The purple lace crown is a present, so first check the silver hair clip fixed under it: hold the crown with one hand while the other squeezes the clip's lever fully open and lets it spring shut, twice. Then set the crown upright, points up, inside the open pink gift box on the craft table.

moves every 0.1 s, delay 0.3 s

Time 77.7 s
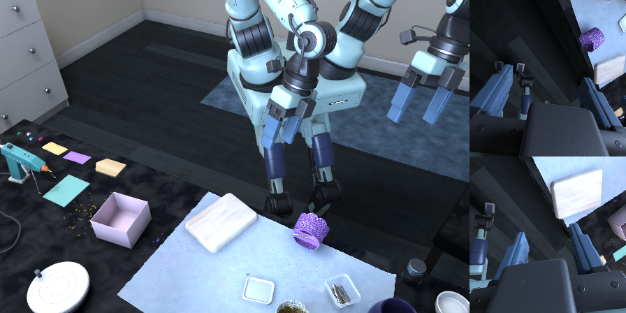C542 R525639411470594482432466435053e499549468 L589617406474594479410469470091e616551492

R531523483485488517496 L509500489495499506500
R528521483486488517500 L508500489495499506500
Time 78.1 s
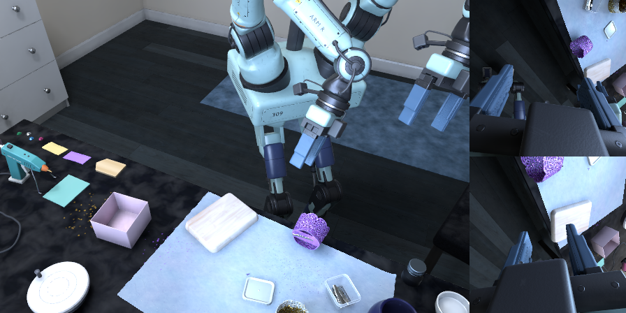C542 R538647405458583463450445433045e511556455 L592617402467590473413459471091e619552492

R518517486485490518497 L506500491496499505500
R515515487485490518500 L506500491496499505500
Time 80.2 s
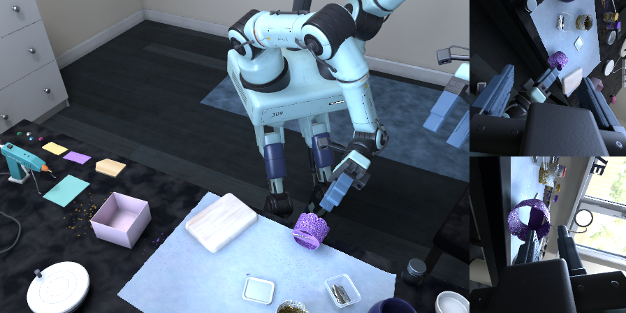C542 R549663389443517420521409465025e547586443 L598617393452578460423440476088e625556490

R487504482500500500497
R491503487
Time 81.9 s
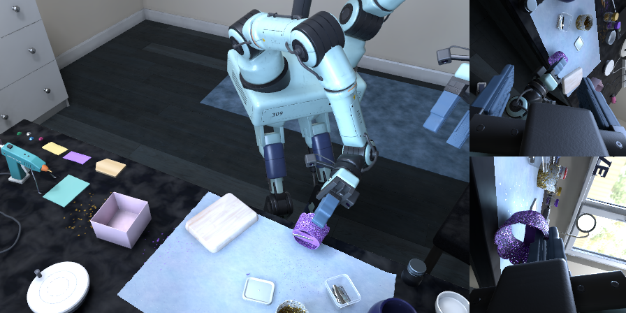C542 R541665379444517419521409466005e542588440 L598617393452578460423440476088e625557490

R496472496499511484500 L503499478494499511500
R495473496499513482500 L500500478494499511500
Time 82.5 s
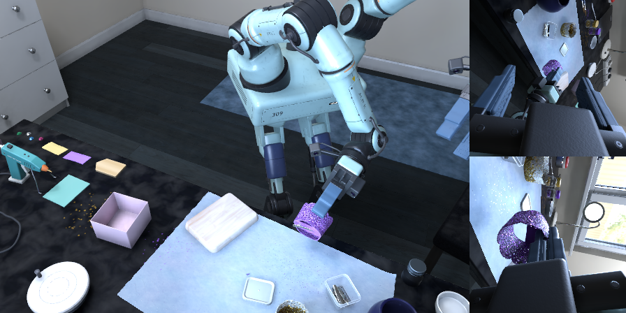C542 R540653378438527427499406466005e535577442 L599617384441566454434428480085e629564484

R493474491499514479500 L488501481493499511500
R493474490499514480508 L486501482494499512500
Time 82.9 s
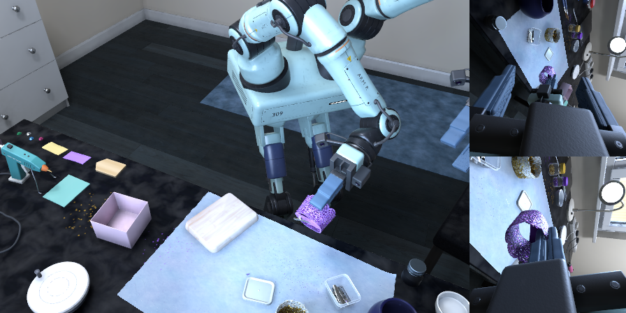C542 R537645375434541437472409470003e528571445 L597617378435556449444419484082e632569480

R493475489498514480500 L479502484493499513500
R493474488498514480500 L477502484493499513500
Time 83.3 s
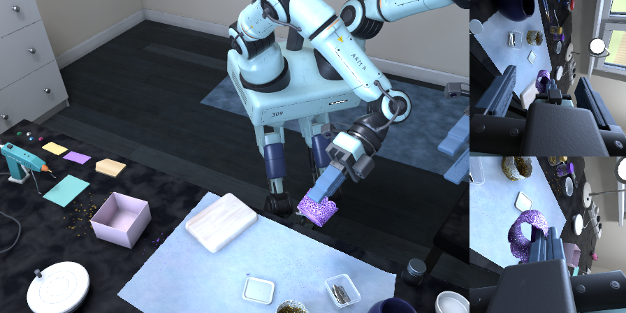C542 R535637372436555446448418478003e523567446 L591617372428542444456411490082e634575477

R493476488499514479500 L469501488492499515500
R493476487498514480500 L468501490492499515500
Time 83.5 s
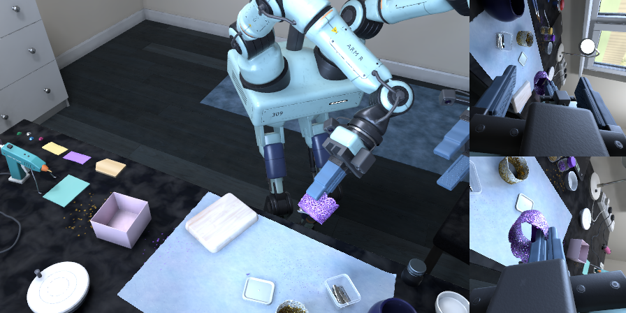C542 R534633370439562451437424483003e521566447 L587618369426534443463407493082e634579475

R493477487499514480500 L466501491492499516500
R494478487499514480500 L464501492492499516500
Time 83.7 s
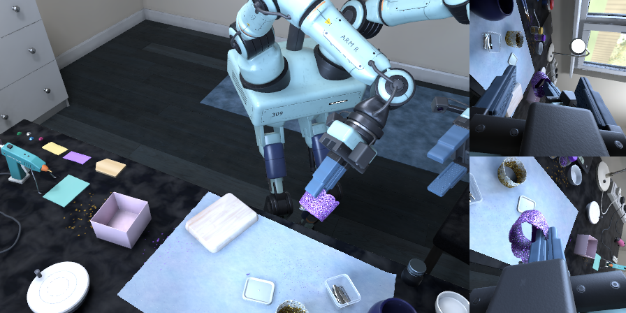C542 R533629368443569455427432489003e518565447 L582618367423526441470405496079e635583473

R494479487499514480500 L461501494492499516500
R494480487498514480500 L459501495492499516497
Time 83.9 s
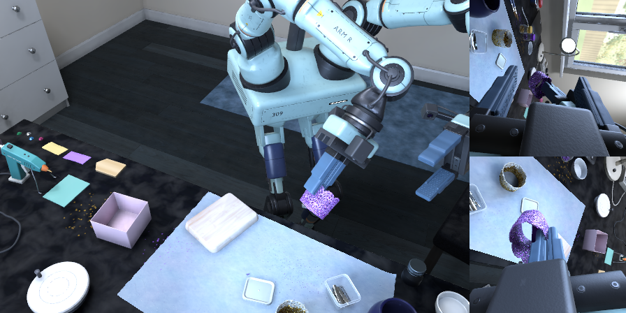C542 R532625366447574459419441496003e517565447 L577618365422516440479402501079e636589471

R495481488498514480500 L457501497492499517497
R495482488499514480500 L456500499492499517500
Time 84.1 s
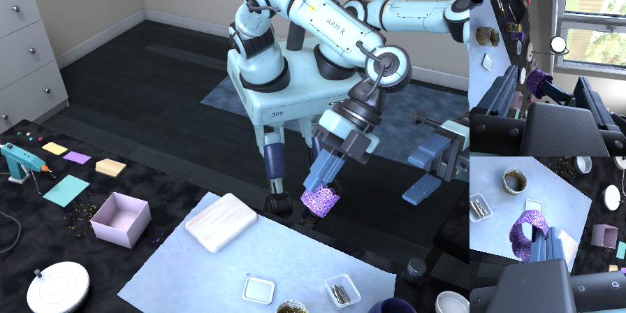C542 R531621364453580463413450503003e516565447 L571618364421507439488401505079e637595469

R496483488499513480500 L455500501492499517500
R497485489499513481500 L456499503492499516500
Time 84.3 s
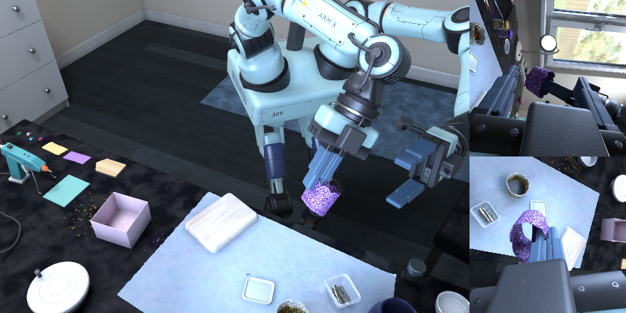C542 R530618362459584465409461511003e514566446 L564618364421497439497400509076e636602466

R497488491499511484500 L463500503493500514500
R498491494499508488500 L473500503495500511500
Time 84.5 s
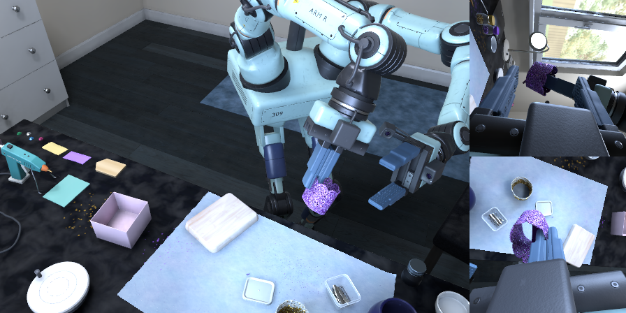C542 R529615360467588467406471519003e514567445 L557618363422486438507401513076e634611464

L485500502
L493500501498500503500
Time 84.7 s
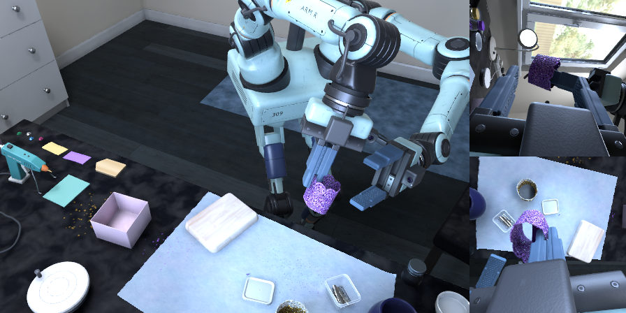C542 R528612358474591469405482526003e513568444 L549618364424477439516403518076e631619462

hold
hold
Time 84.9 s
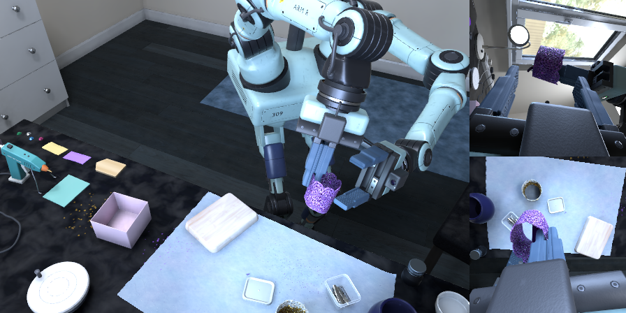C542 R528611357479593470405488530003e513569444 L545618364426471440521404520076e629623461

hold
L495498497
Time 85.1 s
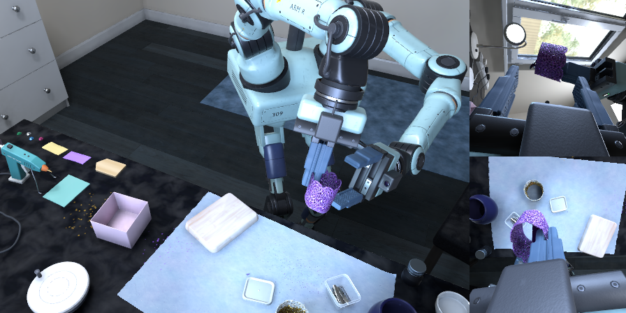C542 R528611357480593469405490531003e513569444 L544618365426469440523405521076e628624461

L491495494
L484492488500499500500
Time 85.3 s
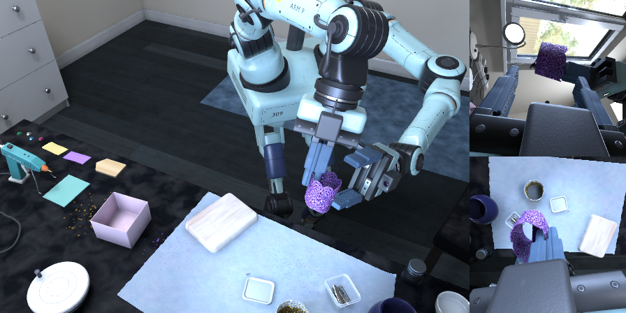C542 R528611357480593469405490531003e513569444 L544618365426469440523405522076e628624461

L480491484501499500497
L480491485
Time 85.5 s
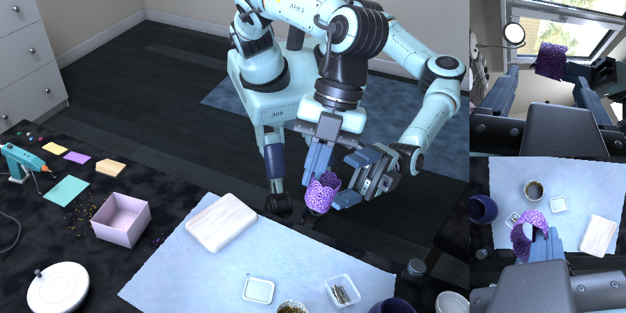C542 R528611357480593469405490531003e513569444 L543618364426469440523405522076e627624461

L484493487
L491495492
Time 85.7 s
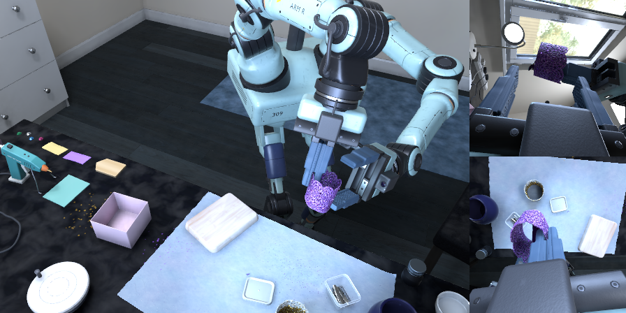C542 R528611357480593469405490531003e513569444 L541617362426469440523405522076e623623459

L496498496
hold
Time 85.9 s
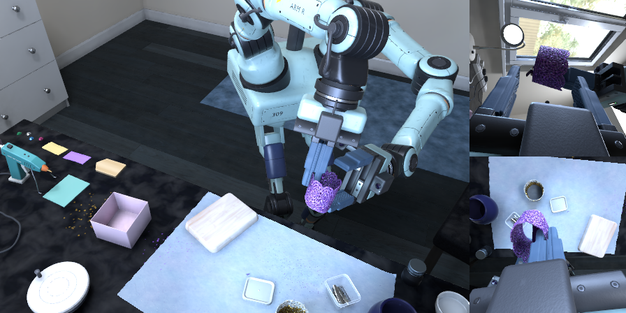C542 R528611357480593469405490531003e513569444 L537615360427469440523405521073e619622458

L500500500500500500471
hold
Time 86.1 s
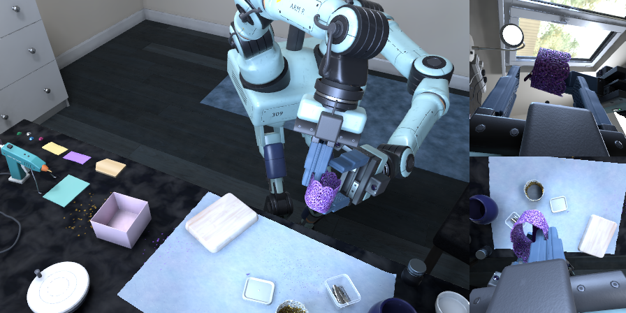C542 R528611357480593469405490531003e513569444 L536614358427469439523405521073e618622457

hold
hold
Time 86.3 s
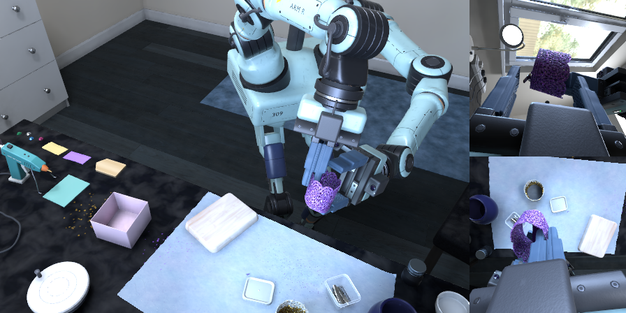C542 R528611357480593469405490531003e513569444 L535614358427469439523405521073e617622457

hold
hold
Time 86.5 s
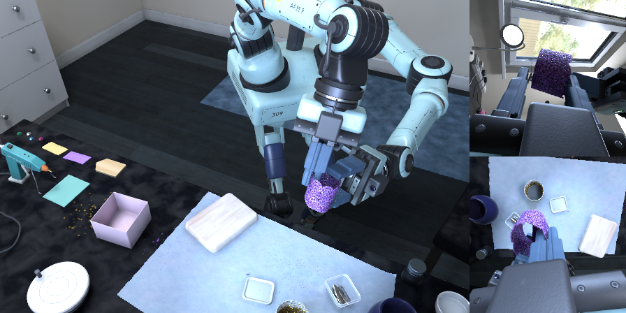C542 R528610357480593469405490531004e513569444 L535615358427469439523405521047e618622457

hold
hold
L500498499
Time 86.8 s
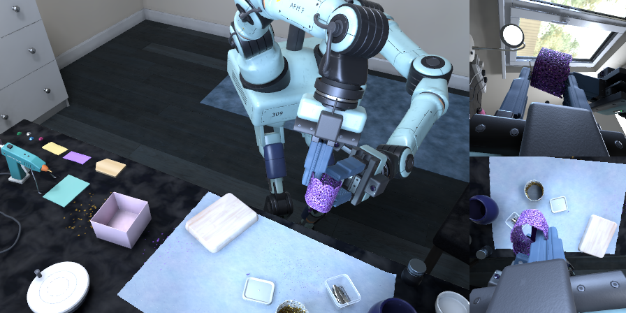C542 R528610357480593469405490531003e513569444 L536615358427469439523405521046e618622457

hold
R500502500
R500502500
hold
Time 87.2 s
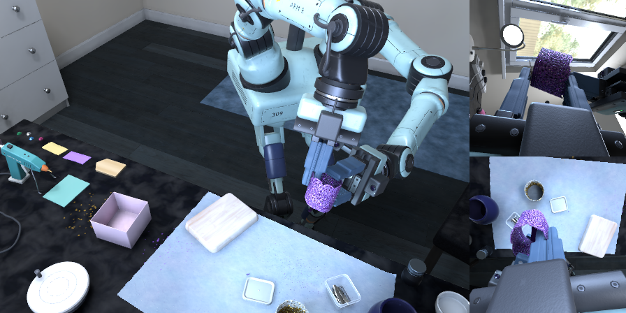C542 R528610357480593469405490531003e513569444 L536615358427469439523405521046e618622457

hold
L500499500499500500529
hold
L499500500
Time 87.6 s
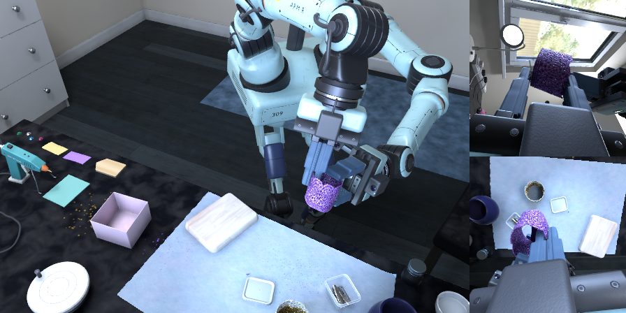C542 R528610357480593469405490531004e513569444 L536615358426470439523405521047e617622457

hold
hold
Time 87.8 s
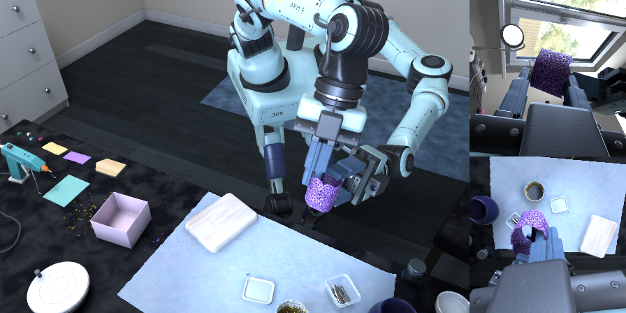C542 R528611357480593469405490531004e513569444 L536614358427469440523405521075e617621457

hold
hold
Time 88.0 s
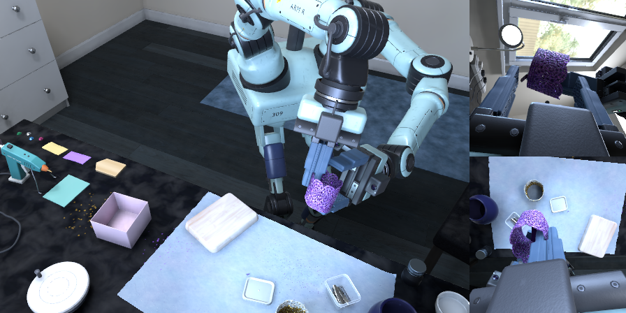C542 R528611357480593469405490531003e513569444 L535614358426469440523405522076e617621457

hold
L500501500
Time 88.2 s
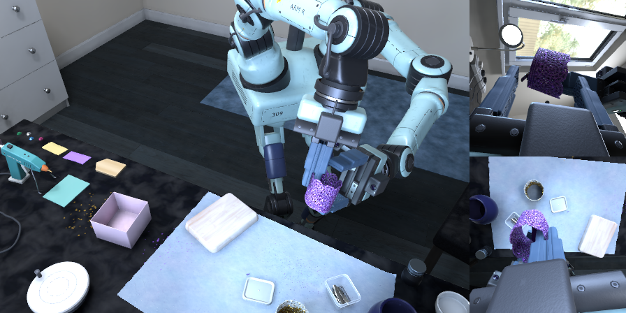C542 R528611357480593469405490531003e513569444 L535614358426469440523405522076e617621457

L501502500
hold
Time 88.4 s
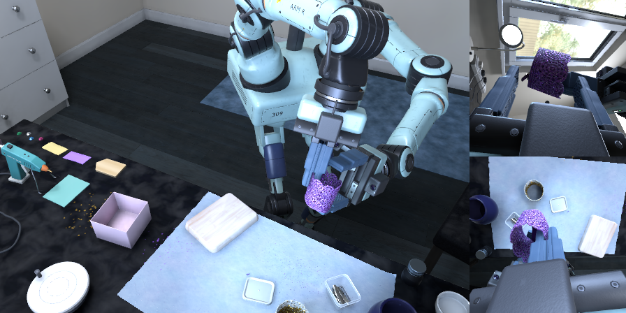C542 R528611357480593469405490531003e513569444 L535614358427469440523405521076e617621457

hold
hold
hold
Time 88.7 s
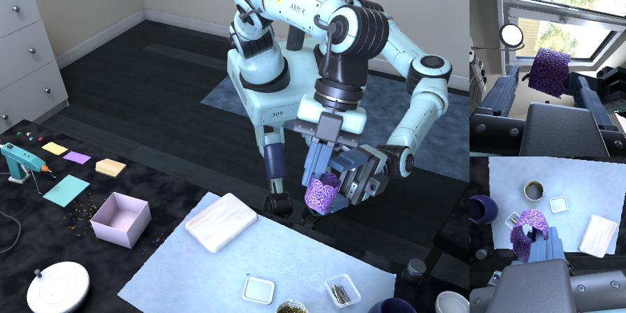C542 R528611357480593469405490531003e513569444 L535614358426469440523405521076e617622457

L500500500500500500468
hold
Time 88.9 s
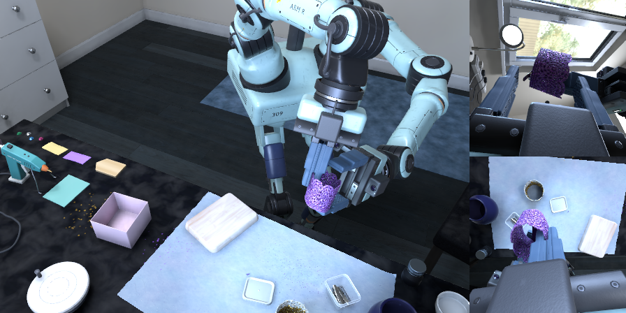C542 R528611357480593469405490531003e513569444 L536615358426469440523405521076e617622457

hold
hold
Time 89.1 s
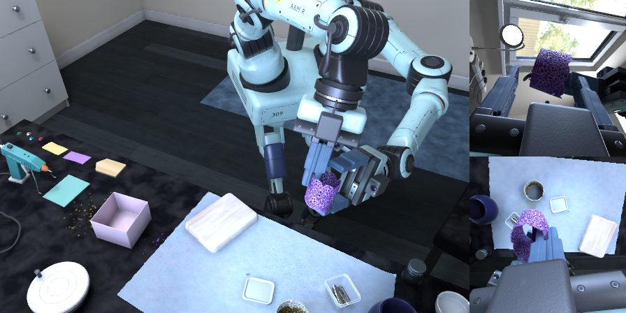C542 R528611357480593469405490531003e513569444 L536615358426469440522405521056e617622457

hold
hold
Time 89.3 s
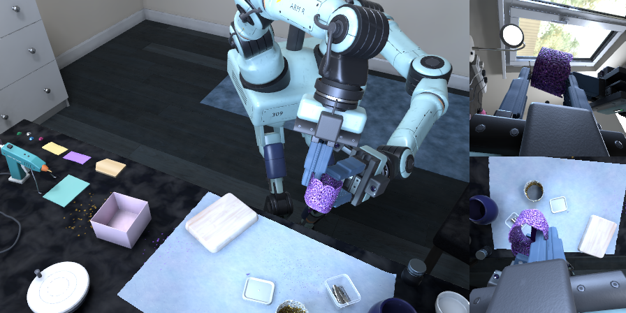C542 R528610357480593469405490531003e513569444 L536615358426469440522405521046e617622457

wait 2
L499498500
L499497500
hold
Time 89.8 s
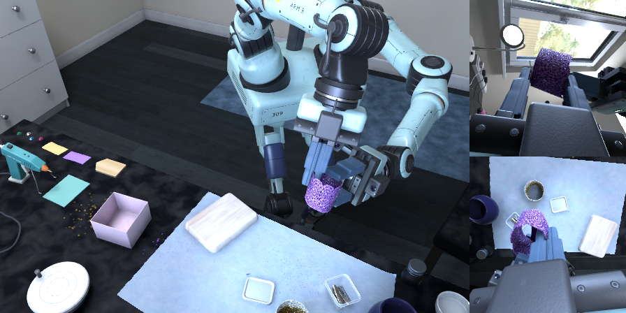C542 R528610357480593469405490531003e513569444 L536615358426469440522405521046e617622457

hold
L500498500500500501500
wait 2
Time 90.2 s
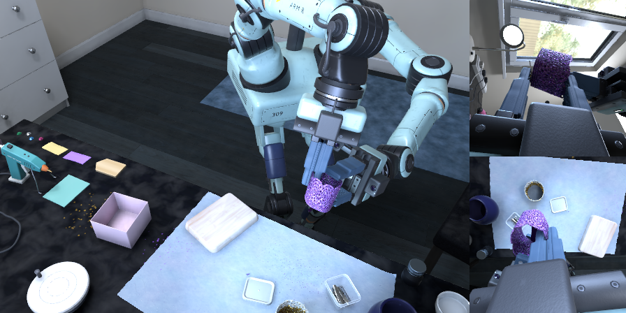C542 R528610357480593469405490531004e513569444 L535615358426469440522405521046e617622457

L500499500500500501530
hold
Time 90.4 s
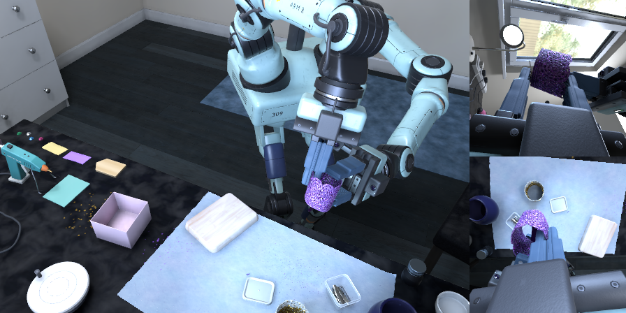C542 R528610357480593469406490531004e513569444 L535614358427469439522405521046e618622457

hold
hold
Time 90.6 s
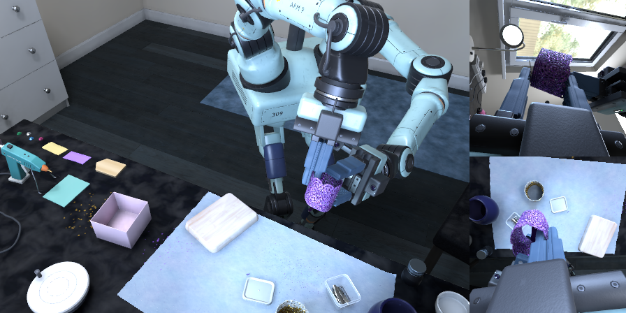C542 R528610357480593469406490531004e513569444 L536614358427469439522405521046e618622457

hold
hold
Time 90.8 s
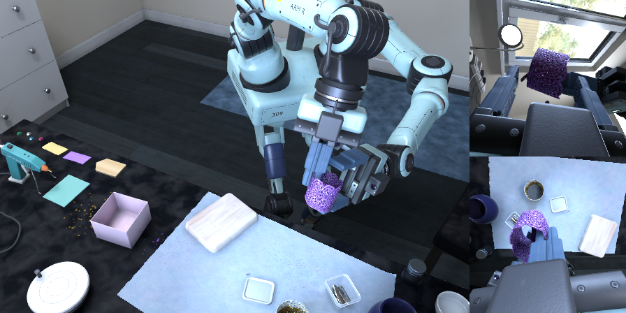C542 R528611357480593469405490531003e513569444 L535614358427469440523405521076e617622457

hold
hold
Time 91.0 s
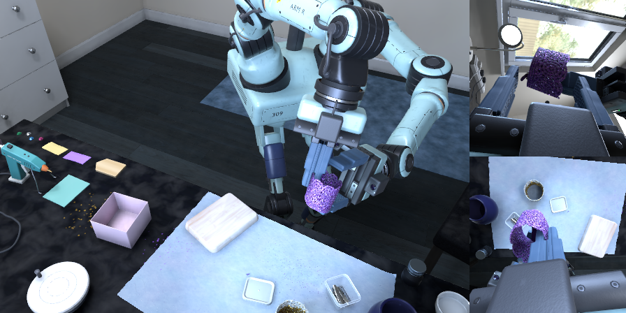C542 R528611357480593469405490531003e513569444 L535614358427469440523405521076e617622457

hold
L500501500
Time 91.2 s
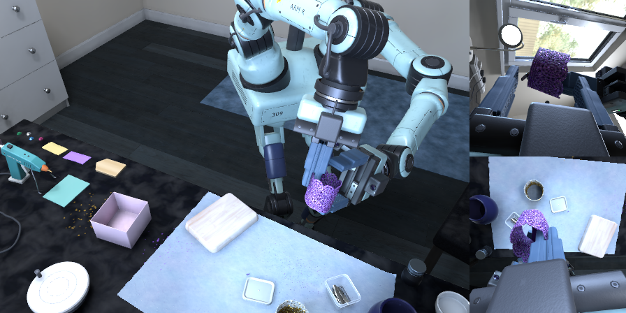C542 R528611357480593469405490531003e513569444 L535614358427469440523405521076e617622457

hold
L500501500
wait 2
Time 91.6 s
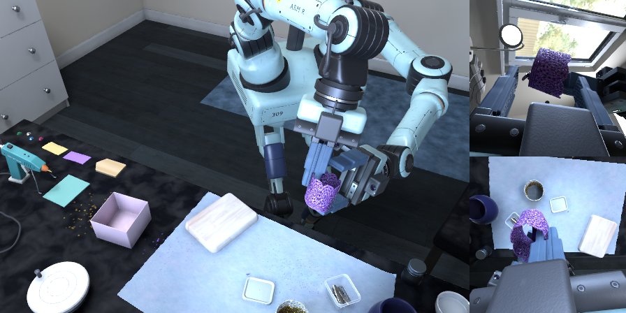C542 R528611357480593469405490531003e513569444 L535614358427469439523405521076e617622457

L504502503
L509505507
L517508514e524502509
R498500501500501500500 L521509518
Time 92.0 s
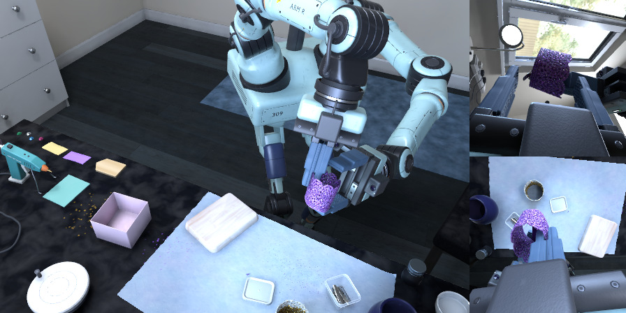C542 R528611357480593469405490531003e513569444 L536615359427469440523405521076e618622457

R488502505501503498500 L520508517
R476503510502506497500 L515506513
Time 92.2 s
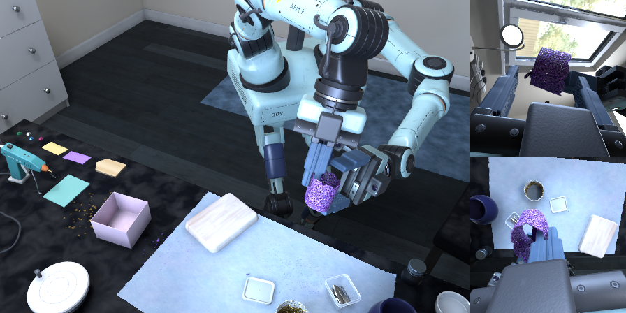C542 R528611357480593469405490531003e513569444 L538616360427469439523405521076e621623458

R459506516503509494500
R446508521504511493500e457482519
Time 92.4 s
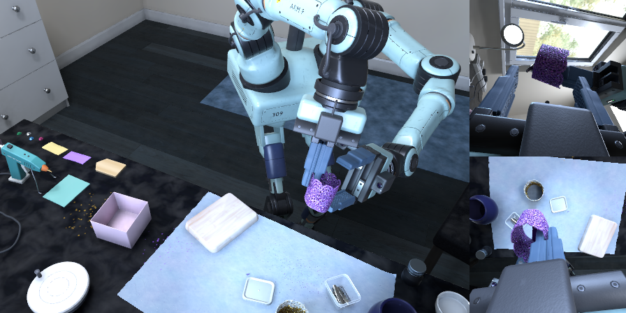C542 R527611358480593470406490532003e512569444 L542617363427469439523405521076e626623460

R438511525504513492500
R435512527505514492500 L500500501
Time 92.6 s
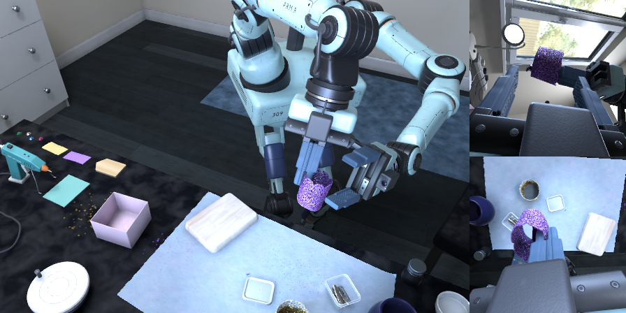C542 R522612360481594472407492536003e508566446 L544618365427469439523405521076e628624461

R435514527505514492500
R435515527505514492500
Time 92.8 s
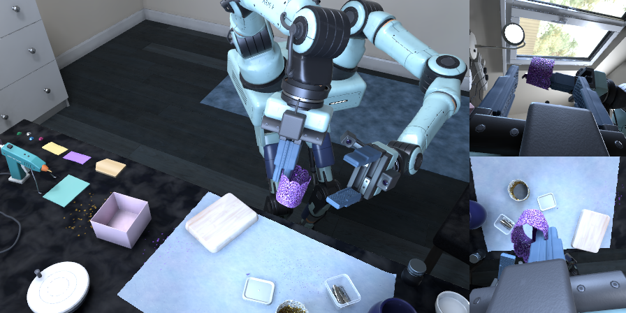C542 R512613364483595475409495542003e500563450 L544618365427469439523405521076e629624461

R435517526504514491500
R435518526504515491500
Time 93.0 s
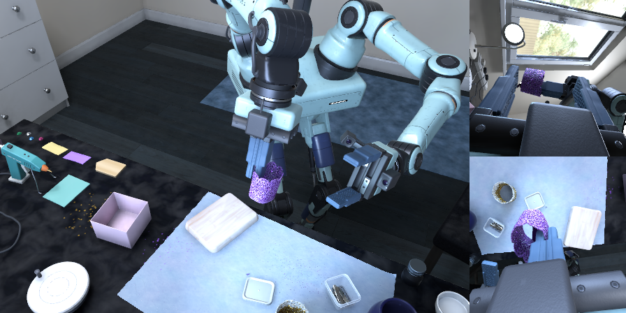C542 R501616368486597479413498549003e494560454 L544618365427469439523405521076e629624461

R436520526505515491500
R437522526505515492500
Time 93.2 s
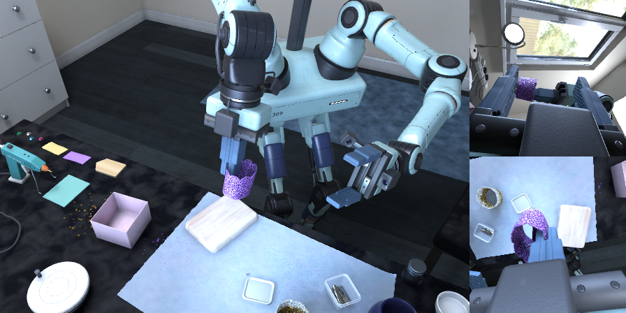C542 R491618373489598482417501556003e489559458 L544618365427469440523405521076e629624461

R438525525505515492500
R438526525505515491500
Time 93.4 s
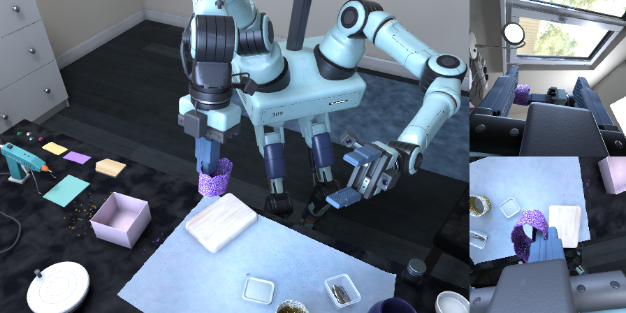C542 R480621377493599485422504563003e485558460 L544618365427469440523405521076e629624461

R439529525505515491500
R441531524505516490500
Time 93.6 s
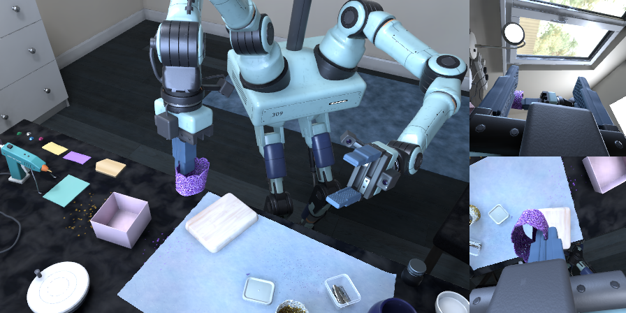C542 R470625381496599488428505569003e482558462 L544618365427469440523405521076e629624461

R443535523505517490500
R446538522506518490500
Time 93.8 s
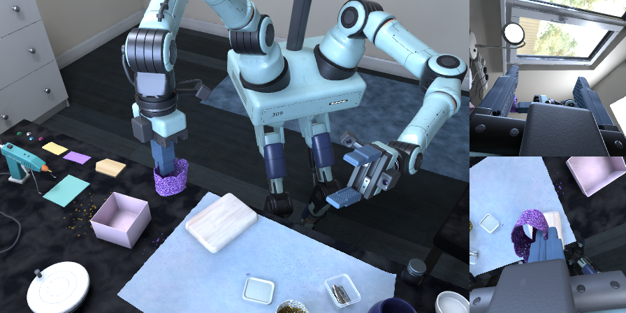C542 R460630386501600491435507575003e478560462 L544618365427469440523405521076e629624461

R449543521506518490500
R455545519506517490500
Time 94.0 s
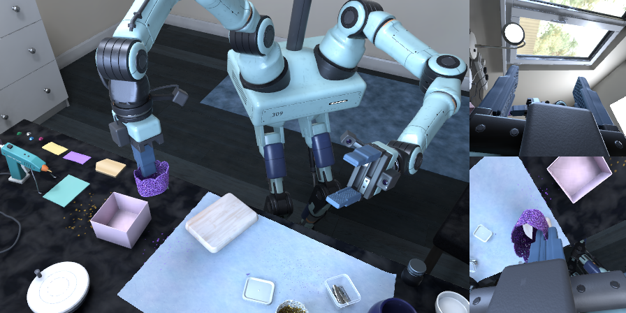C542 R451635390506600494442508581003e474563462 L544618365427469439523405521076e629624461

R465540515504514492500
R476531510503510495500
